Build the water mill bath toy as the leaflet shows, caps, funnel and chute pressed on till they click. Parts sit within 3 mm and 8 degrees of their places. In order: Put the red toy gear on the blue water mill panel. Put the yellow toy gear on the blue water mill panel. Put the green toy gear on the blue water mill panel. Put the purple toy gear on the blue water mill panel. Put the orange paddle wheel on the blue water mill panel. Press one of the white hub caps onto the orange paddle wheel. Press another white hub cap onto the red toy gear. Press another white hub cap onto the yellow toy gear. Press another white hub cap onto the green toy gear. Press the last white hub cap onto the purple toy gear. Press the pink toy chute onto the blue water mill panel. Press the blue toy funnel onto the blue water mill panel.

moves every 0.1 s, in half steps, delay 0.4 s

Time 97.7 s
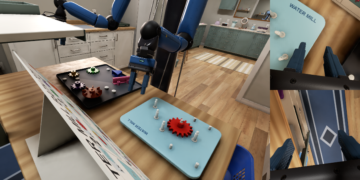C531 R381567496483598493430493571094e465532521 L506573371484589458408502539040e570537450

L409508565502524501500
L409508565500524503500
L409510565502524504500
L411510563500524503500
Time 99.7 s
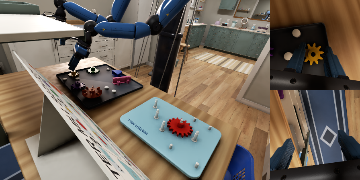C531 R381567496483598493430493571094e465532522 L424582430453586480460500592040e529521454

L503524500
L503516500
hold
hold
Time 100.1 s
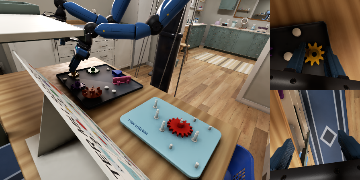C531 R381567496483598493430493571094e465532522 L424584429453586480460500592040e529521454

L500500500500500500460
hold
hold
L502498501
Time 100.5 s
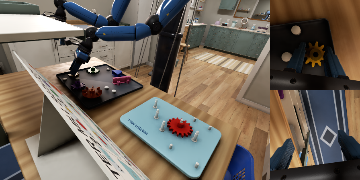C531 R381567496483598493430493571094e465532522 L424588429452586479460500592040e529521454

hold
hold
hold
hold
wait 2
